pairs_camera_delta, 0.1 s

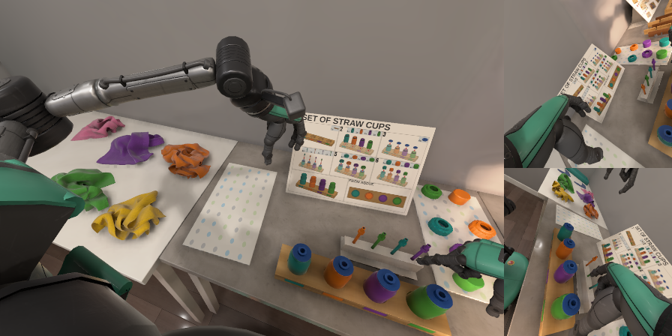R 400 228 404, 0 72 69, -64 -53 56, 72, tips 15 -13 123, 15 106 124, 6 44 74, -10 40 66, -22 39 59. L 68 -38 460, 2 73 69, -77 45 -45, 68, tips 15 -5 125, 24 -88 125, 6 -88 125, -10 -40 66, -21 -39 60. Base. Head 28 42. Camera 614, -1 -73 -69

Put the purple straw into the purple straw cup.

R: position x=+6 y=-10 z=+13 rotation rx=+0.0 ry=+1.8 rz=+1.7 grip=-11 thumb thumb_x=+0 thumb_y=+8 thumb_z=+2 index index_x=-1 index_y=-14 index_z=+2 middle middle_x=+0 middle_y=+0 middle_z=+0 little little_x=+0 little_y=+0 little_z=+0 | L: position x=+0 y=+0 z=+0 grip=-1 thumb thumb_x=+0 thumb_y=+0 thumb_z=+0 index index_x=+0 index_y=+0 index_z=+0 middle middle_x=+0 middle_y=+0 middle_z=+0 ring ring_x=+0 ring_y=+0 ring_z=+0 little little_x=+0 little_y=+0 little_z=+0 | base forward=+0 left=+0 turn_left=+0.0
